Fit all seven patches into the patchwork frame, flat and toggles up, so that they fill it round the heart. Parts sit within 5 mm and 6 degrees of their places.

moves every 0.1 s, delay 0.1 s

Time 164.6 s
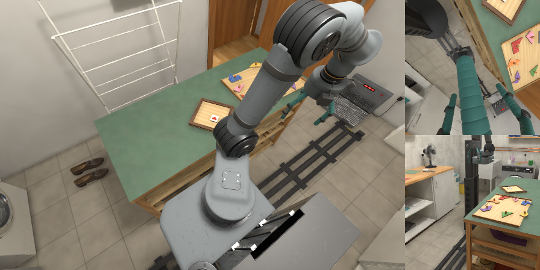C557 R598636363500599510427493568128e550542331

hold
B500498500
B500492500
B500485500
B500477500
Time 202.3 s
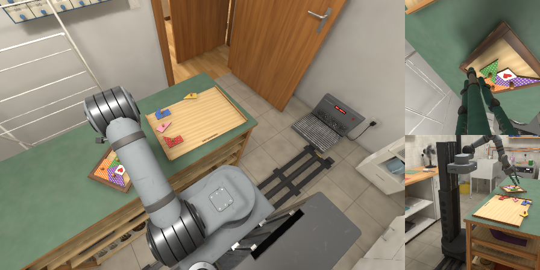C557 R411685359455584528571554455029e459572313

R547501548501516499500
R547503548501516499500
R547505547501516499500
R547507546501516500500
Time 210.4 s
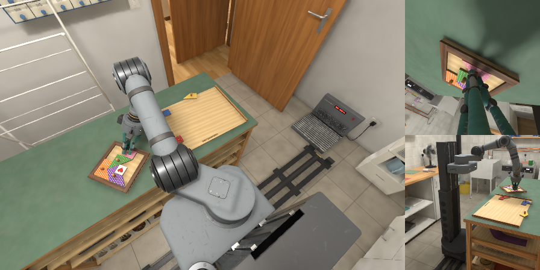C557 R409697353460583462559555558017e453585355

R500500500
hold
hold
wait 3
R500500500500500500512
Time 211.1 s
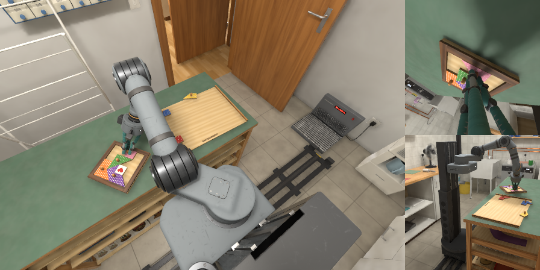C557 R409697353460583462559555559017e453585355

hold
hold
hold
hold
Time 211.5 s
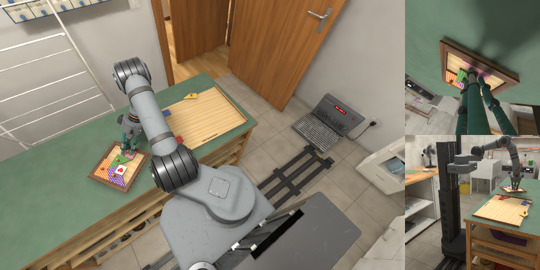C557 R409697353460583462559555559029e453585355

R500497500
R500492500
R500485501500501500500
R502480502500502500500
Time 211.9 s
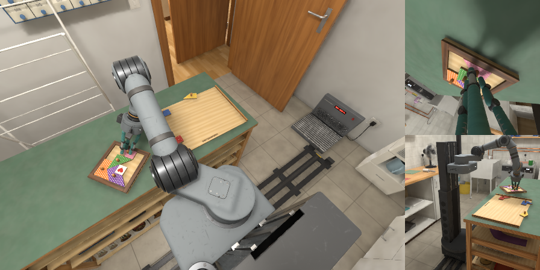C557 R409693353460584462560555558029e453582354

R508482511500505499500
R517488522500509499500
R526492536501515499500
R534492545501520498500
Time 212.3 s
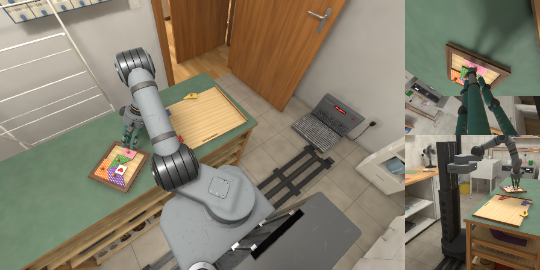C557 R416687362456584469568554550029e461576356

R538492550501522498500
R539493551501522498500
R539495551500522498500
R539496552500523498500
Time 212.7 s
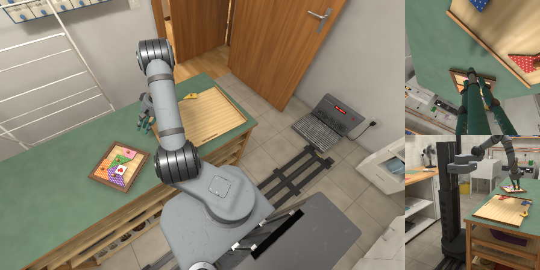C557 R432684384451586485582551525029e475573362

R539497551500523498500
R539498551500523499500
R538499551501523500500
R538501552501523501500
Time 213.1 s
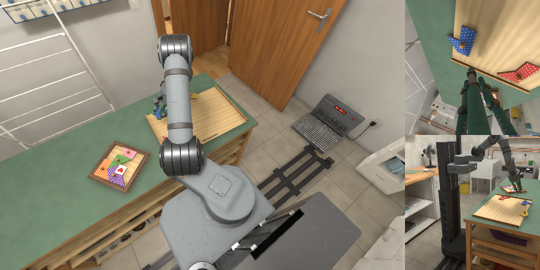C557 R449683406450587502587550495029e488574367

R538502551501522501500
R539503552501523502500
R538504551501523502500
R538505551502523502500
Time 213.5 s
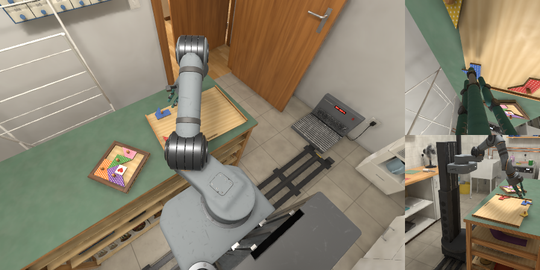C557 R466685428452585519579552467029e499579374

R538507551503523502500
R537508550503522503500
R532507544503520503500
R525506535502516502500
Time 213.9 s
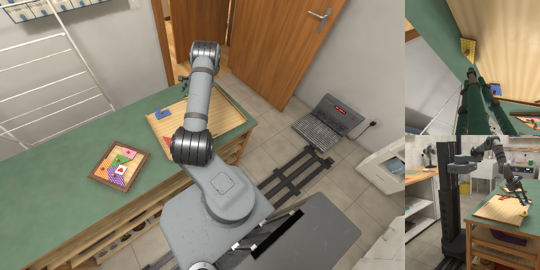C557 R482688449457583536562556445029e507587379

R515504522502510501500
R506504511502505500500
R500503503
R498503500
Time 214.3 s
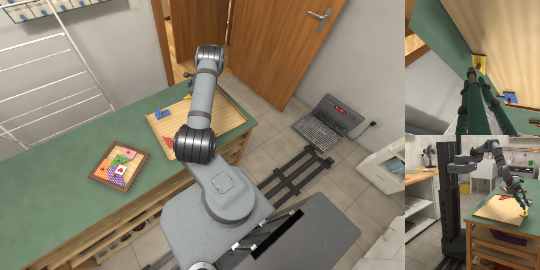C557 R486690455460582541556557440029e509590381

hold
hold
hold
R500500500
hold
